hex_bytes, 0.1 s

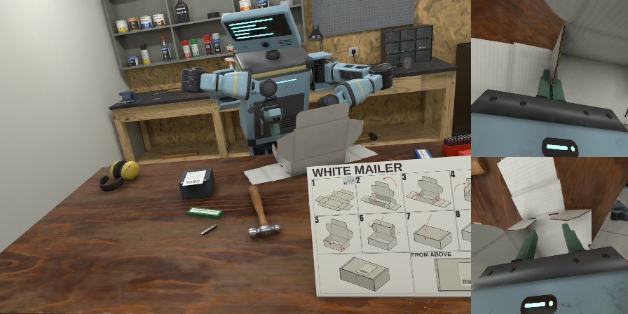R 97 506 1426, 5 97 -23, -17 23 96, 50. L 342 599 1400, 6 93 -35, -98 -1 -20, 3. Base. Camera 633, -6 37 93, 99 15 0

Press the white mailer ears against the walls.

7FF8348028008008008BF7F880A7FE800800800F82800800800
